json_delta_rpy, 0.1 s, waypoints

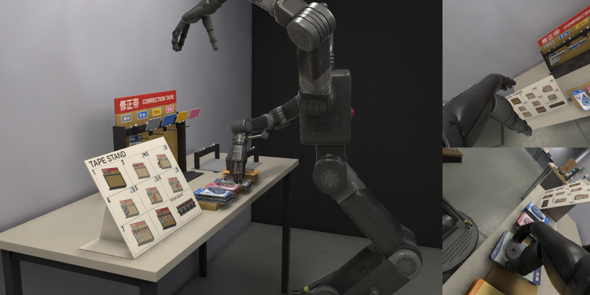R 330 -57 48, -1 0 -100, 0 100 0, 50, tips 16 13 124, 24 78 125, 6 78 125, -10 40 64, -21 39 58. L 369 365 567, 0 0 -100, -100 0 0, 96, tips 15 12 123, 21 -106 124, 4 -106 125, -13 -107 122, -28 -104 102. Base. Camera -78 1749 542, 26 -95 -19, -97 -26 -1

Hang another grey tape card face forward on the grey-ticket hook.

{"right": {"position": {"x": 9.7, "y": 2.6, "z": 40.0}, "grip": 0.37, "thumb": {"thumb_x": 1.0, "thumb_y": 26.0, "thumb_z": -5.0}, "index": {"index_x": -1.0, "index_y": -13.0, "index_z": -2.0}, "middle": {"middle_x": 0.0, "middle_y": -15.0, "middle_z": -4.0}, "ring": {"ring_x": 0.0, "ring_y": 0.0, "ring_z": -3.0}, "little": {"little_x": 0.2, "little_y": 0.7, "little_z": -3.5}}, "left": {"position": {"x": 0.3, "y": 0.1, "z": 0.0}, "rotation": {"roll": 0.1, "pitch": -0.1, "yaw": 0.0}}, "base": {"forward": -0.3, "left": 0.1, "turn_left": 0.0}}
